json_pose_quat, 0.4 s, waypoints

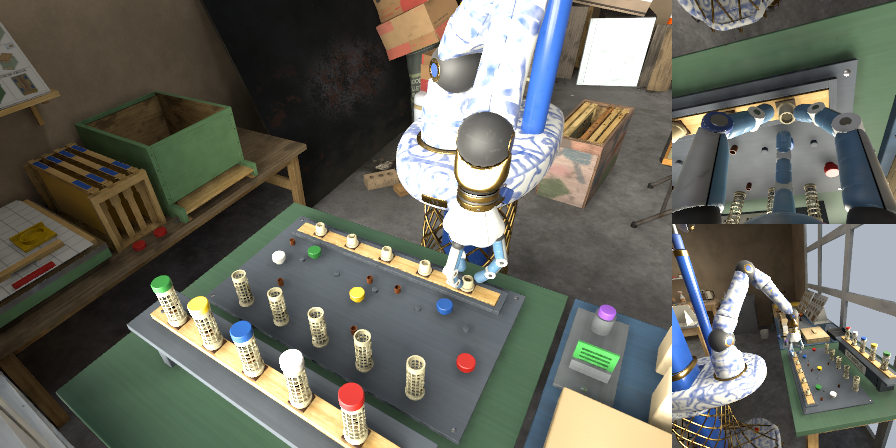R 411 181 44, 0 0 -100, 67 74 0, 27, tips 0 -21 146, 17 11 146, -21 12 146. Base. Camera 946 337 566, -62 -50 -60, -57 82 -9
{"arm": {"position": [0.411, 0.181, 0.044], "rotation": [0.001, -0.360, -0.933, 0.002], "gripper": 0.027, "thumb": [0.000, -0.021, 0.146], "index": [0.017, 0.011, 0.146], "middle": [-0.021, 0.012, 0.146]}, "base": [0.000, 0.000, 0.000]}

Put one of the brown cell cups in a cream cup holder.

{"arm": {"position": [0.446, 0.125, 0.057], "gripper": 0.028, "index": [0.018, 0.011, 0.146], "middle": [-0.020, 0.011, 0.147]}}
